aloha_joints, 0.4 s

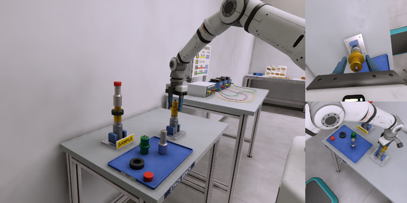R joints 22 55 73 0 53 77, 675 -246 156, -1 0 -100, -99 15 1, 59. Torso joints 555. Base. Camera 170 548 417, 62 -75 -24, -76 -65 5
[0.381, 0.955, 1.273, -0.001, 0.922, 1.344, 0.54, 0.555, 0.000, 0.000, 0.000]

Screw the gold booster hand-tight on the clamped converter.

[0.380, 0.954, 1.273, -0.003, 0.924, 0.434, 0.54, 0.555, 0.000, 0.000, 0.000]
